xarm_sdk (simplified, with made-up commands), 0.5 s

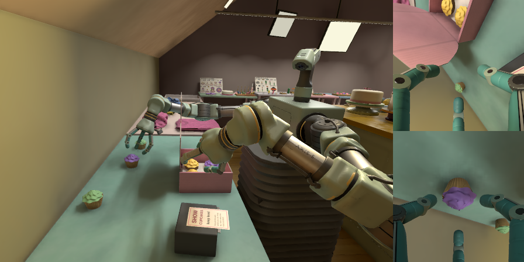R 731 -135 89, 40 29 -87, -16 96 25, 74, tips 0 -45 147, 39 23 146, -39 23 146. L 478 262 219, 38 -66 -64, -67 28 -69, 66, tips 0 41 147, 35 -20 147, -36 -20 147. Base. Camera 546 815 480, -10 -95 -30, -99 9 4
right.set_servo_cartesian([731.4, -134.8, 88.6, 164.0, 25.3, -177.6])
right.set_gripper_position(443)
right.move_thumb(0.0, -45.4, 146.6)
right.move_index(38.8, 22.5, 146.2)
right.move_middle(-38.8, 22.5, 146.3)
left.set_servo_cartesian([477.9, 261.7, 219.4, -132.8, -19.5, -132.8])
left.set_gripper_position(395)
left.move_thumb(0.0, 41.3, 146.8)
left.move_index(35.2, -20.4, 146.5)
left.move_middle(-35.7, -20.4, 146.7)
base.move(0.0, 0.0, 0.0)

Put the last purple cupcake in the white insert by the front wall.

right.set_servo_cartesian([747.8, -124.4, 44.6, 163.6, 25.5, -177.7])
right.move_thumb(0.0, -45.2, 147.1)
right.move_index(38.9, 22.7, 146.1)
right.move_middle(-39.3, 22.9, 146.3)
left.set_servo_cartesian([478.4, 261.8, 219.1, -132.8, -19.5, -132.8])
left.set_gripper_position(397)
left.move_thumb(0.0, 41.4, 146.7)
left.move_index(35.5, -20.2, 146.5)
left.move_middle(-36.5, -21.1, 146.7)
